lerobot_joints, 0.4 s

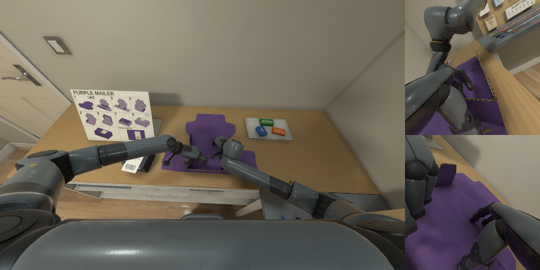R joints 14 37 -57 100 1 -52 57, 500 -86 17, 1 2 -100, 97 23 2, 56, tips 14 -4 124, 28 93 126, 6 43 75, -13 40 67. L joints 39 50 -73 101 103 -33 -53, 413 30 27, -13 -23 -96, -9 97 -22, 37, tips 14 -9 110, 27 -77 109, 6 -48 78, -13 -40 67. Torso joints 766. Base. Head 0 55. Camera 116 3 711, 58 0 -82, 0 -100 0
{"right_j1.pos": 14.4, "right_j2.pos": 36.5, "right_j3.pos": -57.1, "right_j4.pos": 100.4, "right_j5.pos": 0.8, "right_j6.pos": -51.9, "right_j7.pos": 57.2, "right_grip.pos": 58, "right_thumb_x.pos": 14.3, "right_thumb_y.pos": -4.4, "right_thumb_z.pos": 123.5, "right_index_x.pos": 27.7, "right_index_y.pos": 92.6, "right_index_z.pos": 125.6, "right_middle_x.pos": 5.6, "right_middle_y.pos": 43.5, "right_middle_z.pos": 75.1, "right_ring_x.pos": -13.1, "right_ring_y.pos": 39.8, "right_ring_z.pos": 67.0, "left_j1.pos": 38.8, "left_j2.pos": 50.1, "left_j3.pos": -73.0, "left_j4.pos": 101.2, "left_j5.pos": 102.5, "left_j6.pos": -33.3, "left_j7.pos": -53.2, "left_grip.pos": 39, "left_thumb_x.pos": 14.1, "left_thumb_y.pos": -8.9, "left_thumb_z.pos": 110.3, "left_index_x.pos": 26.7, "left_index_y.pos": -76.8, "left_index_z.pos": 109.0, "left_middle_x.pos": 5.6, "left_middle_y.pos": -48.3, "left_middle_z.pos": 77.6, "left_ring_x.pos": -13.1, "left_ring_y.pos": -40.5, "left_ring_z.pos": 66.8, "t1.pos": 766.3, "forward.pos": 0.0, "left.pos": 0.0, "turn_left.pos": 0.0, "pan.pos": 0.1, "tilt.pos": 54.9}

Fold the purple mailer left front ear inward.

{"right_j1.pos": 14.5, "right_j2.pos": 35.6, "right_j3.pos": -58.1, "right_j4.pos": 97.3, "right_j5.pos": 1.0, "right_j6.pos": -51.0, "right_j7.pos": 57.1, "right_grip.pos": 33, "right_thumb_x.pos": 20.6, "right_thumb_y.pos": 16.1, "right_thumb_z.pos": 125.4, "right_index_x.pos": 26.4, "right_index_y.pos": 80.1, "right_index_z.pos": 126.9, "right_middle_x.pos": 5.6, "right_middle_y.pos": 43.5, "right_middle_z.pos": 75.2, "right_ring_x.pos": -13.2, "right_ring_y.pos": 39.8, "right_ring_z.pos": 67.1, "left_j1.pos": 37.6, "left_j2.pos": 43.0, "left_j3.pos": -69.0, "left_j4.pos": 93.0, "left_j5.pos": 112.4, "left_j6.pos": -47.4, "left_j7.pos": -67.9, "left_grip.pos": 17, "left_thumb_x.pos": 20.5, "left_thumb_y.pos": -23.5, "left_thumb_z.pos": 103.2, "left_index_x.pos": 26.9, "left_index_y.pos": -76.7, "left_index_z.pos": 108.7, "left_middle_x.pos": 5.6, "left_middle_y.pos": -40.7, "left_middle_z.pos": 73.6, "left_ring_x.pos": -13.5, "left_ring_y.pos": -40.4, "left_ring_z.pos": 66.9, "t1.pos": 764.8, "forward.pos": -0.1, "left.pos": 0.0, "turn_left.pos": 0.0, "pan.pos": 0.1, "tilt.pos": 54.9}
